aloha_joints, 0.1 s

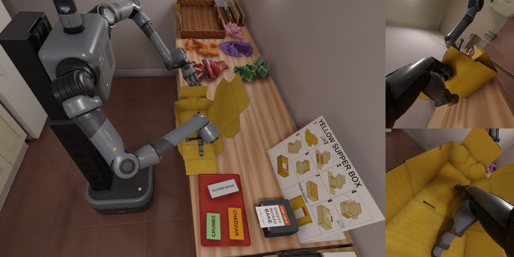R joints 23 37 -33 96 71 -73 -56, 519 -138 820, 2 -5 -100, 3 100 -5, 96, tips 19 -33 112, 33 139 101, 6 150 105, -21 138 103. L joints 34 78 -77 108 19 31 18, 502 148 922, 41 -51 -75, -7 81 -59, 48, tips 17 -15 123, 27 -79 125, 6 -79 125, -15 -79 121. Torso joints 709. Base. Camera 368 -780 1743, 10 62 -78, 99 -8 6
[0.597, 1.363, -1.341, 1.877, 0.340, 0.538, 0.311, 0.50, 0.017, -0.015, 0.123, 0.027, -0.079, 0.125, 0.006, -0.079, 0.125, -0.015, -0.079, 0.121, 0.397, 0.648, -0.570, 1.668, 1.237, -1.268, -0.983, 1.00, 0.019, -0.033, 0.112, 0.033, 0.139, 0.101, 0.006, 0.150, 0.105, -0.021, 0.138, 0.103, 0.709, 0.000, 0.000, 0.000]

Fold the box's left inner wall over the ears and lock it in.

[0.608, 1.390, -1.334, 1.891, 0.341, 0.554, 0.337, 0.50, 0.017, -0.014, 0.123, 0.027, -0.078, 0.125, 0.006, -0.078, 0.125, -0.016, -0.080, 0.121, 0.400, 0.638, -0.580, 1.639, 1.238, -1.265, -0.995, 1.00, 0.019, -0.030, 0.114, 0.033, 0.139, 0.101, 0.006, 0.146, 0.108, -0.021, 0.138, 0.104, 0.708, 0.000, 0.000, 0.000]
